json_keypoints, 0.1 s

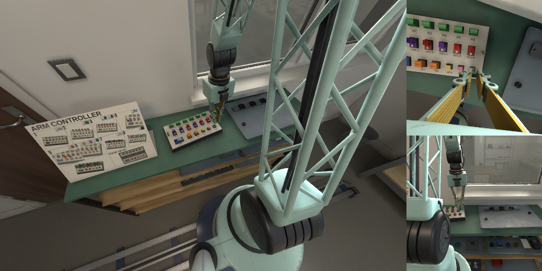R 517 -42 931, -1 -3 -100, 14 -99 3, 13. Base. Camera 49 187 1495, 55 -18 -82, -31 -95 0
{"arm": {"points": [517.4, -39.1, 1050.9, 514.5, -26.3, 930.6, 519.2, -58.6, 931.4]}, "base": [0.0, 0.0, 0.000]}

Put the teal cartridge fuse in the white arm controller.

{"arm": {"points": [517.2, -37.0, 1028.0, 516.0, -27.5, 908.0, 518.9, -47.3, 908.0]}, "base": [0.0, -0.2, 0.000]}
